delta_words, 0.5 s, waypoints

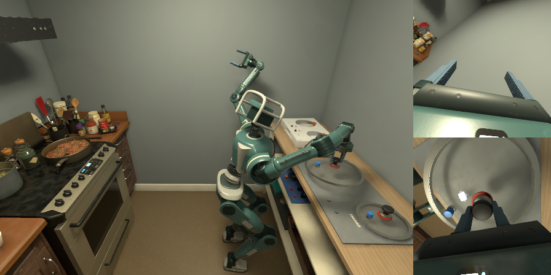R 743 719 1028, 0 100 0, 98 0 -19, 42. L 217 223 1746, -88 -29 38, 47 -65 60, 110. Base. Camera 857, -1 47 88, 100 2 0

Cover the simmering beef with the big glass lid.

R left 49 up 88 near 177 cw 23 close 9 L left 1 B500500500
